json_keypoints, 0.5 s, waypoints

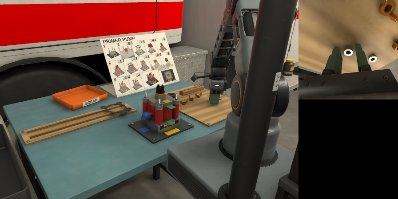R 447 -243 19, 0 0 -100, 79 -61 0, 32. Base. Camera -316 539 466, 80 -46 -39, -49 -87 1
{"arm": {"points": [447.0, -243.0, 138.7, 426.4, -226.7, 18.7, 467.5, -258.7, 18.6]}, "base": [0.0, 0.0, 0.000]}

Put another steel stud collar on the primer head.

{"arm": {"points": [446.1, -242.1, 133.5, 439.3, -236.3, 13.5, 455.1, -248.7, 13.6]}}
